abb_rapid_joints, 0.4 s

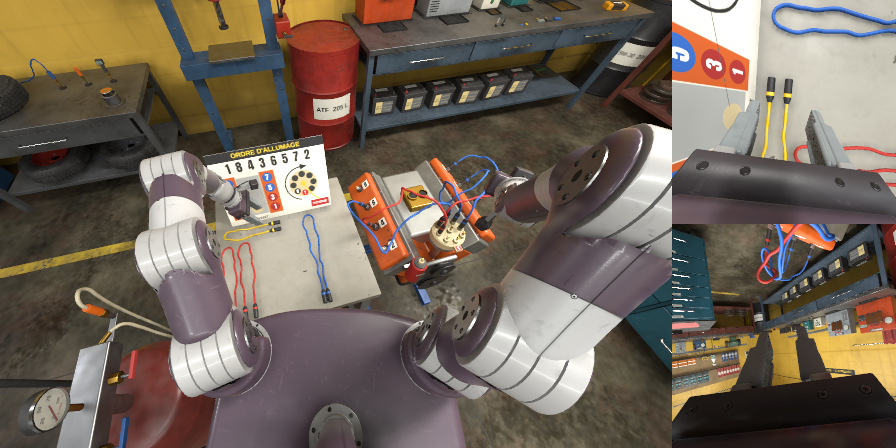R joints 32 -5 29 123 0 -26 0, 444 -426 1272, 73 -45 -51, 53 85 0, 30. L joints 22 56 21 68 37 41 48, 538 286 988, 15 -37 -92, -98 -18 -8, 56. Torso joints 882. Base. Head 0 57. Camera 13 0 1744, 54 0 -84, 0 -100 0
T_ROB_R: MoveAbsJ [31.9,-5.2,28.8,123.2,0.0,-25.9,0.0], vmax, fine, tool0;
T_ROB_R: g_MoveTo 29.7;
T_ROB_L: MoveAbsJ [22.0,55.9,21.4,67.6,37.1,41.3,48.1], vmax, fine, tool0;
T_ROB_L: g_MoveTo 55.8;
Set_torso [882.0];
Set_base [0.0,0.0,0.0];
Set_head [0.1,57.3];

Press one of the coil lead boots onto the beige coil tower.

T_ROB_R: MoveAbsJ [32.0,-5.3,28.8,123.2,-0.1,-25.9,0.0], vmax, fine, tool0;
T_ROB_L: MoveAbsJ [22.7,67.4,20.1,59.3,42.5,44.1,49.9], vmax, fine, tool0;
